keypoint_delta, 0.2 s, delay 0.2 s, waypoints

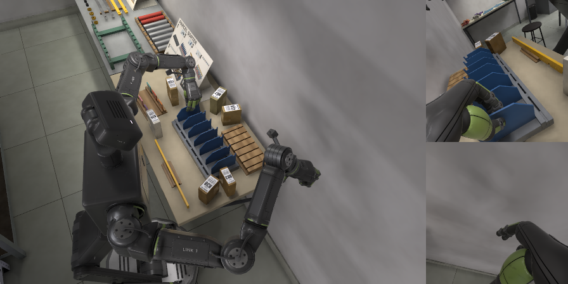R 296 950 540, 0 100 0, 98 0 21, 96, tips 15 -12 123, 23 106 124, 6 106 125, -10 40 66, -21 39 60. L -107 1218 1106, -15 97 -18, -44 10 89, 0, tips 15 -39 124, 23 -54 125, 6 -52 125, -10 -43 56, -22 -42 51. Base. Camera 1326, 1 81 59, 100 -1 0

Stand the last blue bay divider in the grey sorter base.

R500500501499500500499500500t500500500i500500500m500500500r500499500l501500500 L513514506486496492486496492t501492497i499504498m500504498r500500500l501501501 B500500500
